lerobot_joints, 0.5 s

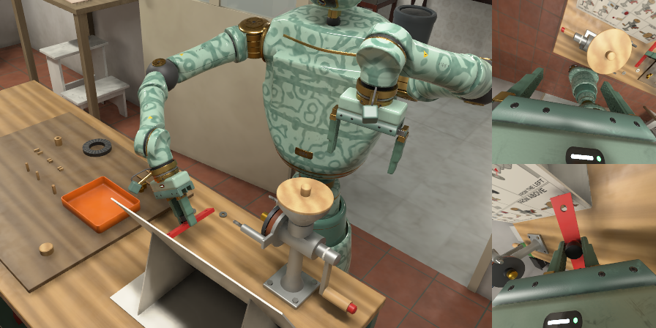R joints 84 31 -88 71 -93 67 23, 597 -103 80, 10 55 -83, -14 -82 -56, 28. L joints 127 38 -95 73 163 -140 92, 528 266 379, 0 0 -100, 0 -100 0, 110. Torso joints 329. Base. Camera 1299 457 879, -71 -41 -57, -52 85 4
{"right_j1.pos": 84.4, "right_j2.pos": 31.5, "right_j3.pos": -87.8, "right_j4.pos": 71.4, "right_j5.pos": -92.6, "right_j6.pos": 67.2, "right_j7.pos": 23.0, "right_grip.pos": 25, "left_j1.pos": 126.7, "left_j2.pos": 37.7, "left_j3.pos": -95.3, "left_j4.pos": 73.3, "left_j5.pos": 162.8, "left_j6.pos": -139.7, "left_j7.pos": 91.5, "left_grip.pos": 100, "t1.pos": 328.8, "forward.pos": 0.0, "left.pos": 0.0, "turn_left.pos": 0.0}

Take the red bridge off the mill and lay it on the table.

{"right_j1.pos": 91.5, "right_j2.pos": 22.1, "right_j3.pos": -100.7, "right_j4.pos": 56.6, "right_j5.pos": -101.4, "right_j6.pos": 80.7, "right_j7.pos": 19.0, "right_grip.pos": 0, "left_j1.pos": 126.8, "left_j2.pos": 37.7, "left_j3.pos": -95.3, "left_j4.pos": 73.5, "left_j5.pos": 162.8, "left_j6.pos": -139.7, "left_j7.pos": 91.6, "left_grip.pos": 100, "t1.pos": 328.9, "forward.pos": 0.0, "left.pos": 0.0, "turn_left.pos": 0.0}
